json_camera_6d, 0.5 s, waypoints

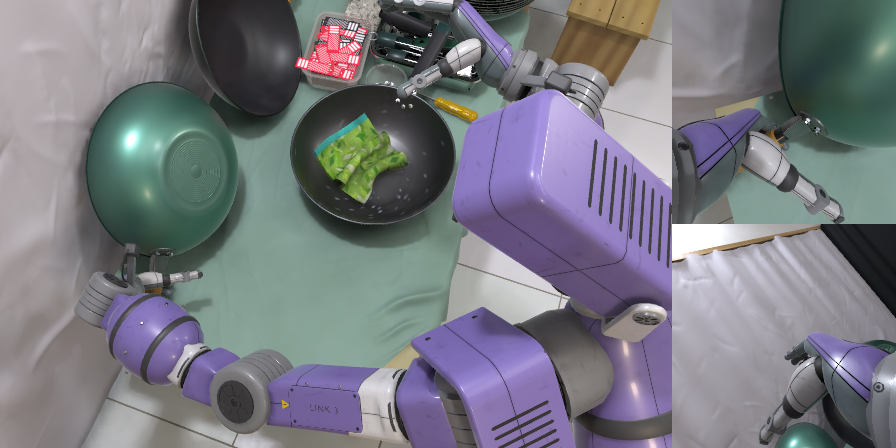R 76 -220 830, -98 17 6, -16 -98 11, 96, tips 15 -12 123, 21 106 124, 4 106 125, -13 107 122. L -297 119 1251, 67 12 73, 73 6 -68, 83, tips 49 25 114, 21 -73 126, 4 -73 125, -12 -73 121. Camera 1561, 0 -44 -90
{"right": {"position": [0.076, -0.220, 0.830], "rotation": [-0.073, -0.102, -0.992, -0.164, -0.980, 0.113], "gripper": 0.096, "thumb": [0.015, -0.012, 0.123], "index": [0.021, 0.106, 0.124], "middle": [0.004, 0.106, 0.125], "ring": [-0.013, 0.107, 0.122]}, "left": {"position": [-0.297, 0.119, 1.251], "rotation": [0.124, -0.991, 0.049, 0.730, 0.058, -0.681], "gripper": 0.083, "thumb": [0.049, 0.025, 0.114], "index": [0.021, -0.073, 0.126], "middle": [0.004, -0.073, 0.125], "ring": [-0.012, -0.073, 0.121]}}

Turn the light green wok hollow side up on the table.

{"right": {"position": [0.076, -0.220, 0.830], "rotation": [-0.073, -0.102, -0.992, -0.164, -0.980, 0.112], "gripper": 0.096, "thumb": [0.015, -0.012, 0.123], "index": [0.021, 0.106, 0.124], "middle": [0.004, 0.106, 0.125], "ring": [-0.013, 0.107, 0.122]}, "left": {"position": [-0.297, 0.119, 1.251], "rotation": [0.125, -0.991, 0.050, 0.730, 0.057, -0.681], "gripper": 0.073, "thumb": [0.049, 0.025, 0.114], "index": [0.022, -0.061, 0.124], "middle": [0.004, -0.061, 0.122], "ring": [-0.013, -0.060, 0.119]}}
